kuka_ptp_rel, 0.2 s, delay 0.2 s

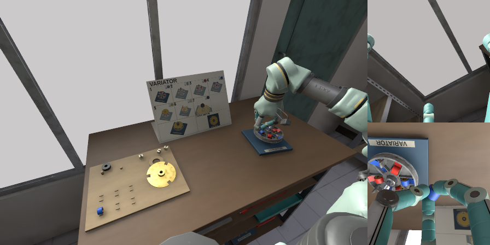R joints 88 87 -76 102 -140 120 111, 393 -574 150, 12 -17 -98, 74 67 -2, 9, tips 0 -8 145, 14 7 146, -12 6 146. L joints 17 63 48 142 -132 93 -93, 397 390 413, 98 -20 -7, -21 -98 -5, 142, tips 0 82 147, 71 -41 147, -71 -41 147. Torso joints 355. Base. Head -30 36. Camera 99 -44 546, 70 -40 -59, -50 -87 0

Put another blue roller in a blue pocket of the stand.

R: PTP_REL {A1 3.87, A2 -4.52, A3 -5.96, A4 -16.48, A5 -3.01, A6 3.78, A7 -4.72}
R: GRIP(0.0)
L: PTP_REL {A1 0.13, A2 -0.07, A3 -0.01, A4 0.01, A5 -0.04, A6 0.16, A7 -0.10}
